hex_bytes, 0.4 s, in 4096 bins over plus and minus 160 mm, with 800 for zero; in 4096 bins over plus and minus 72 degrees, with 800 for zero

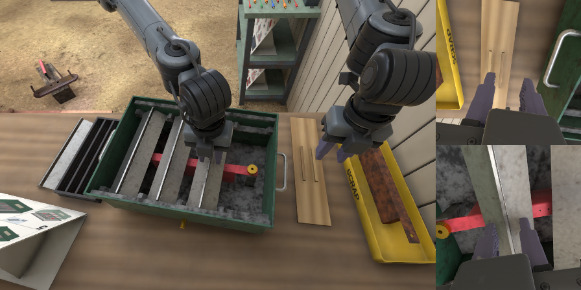R -23 475 253, 0 100 -1, -98 0 18, 30. L 239 417 228, 0 100 -1, -98 0 18, 34. Base. Camera 640, -1 86 51, 100 1 0

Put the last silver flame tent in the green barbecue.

7FE80E6D7800800800AF5800800800800800800A35800800800
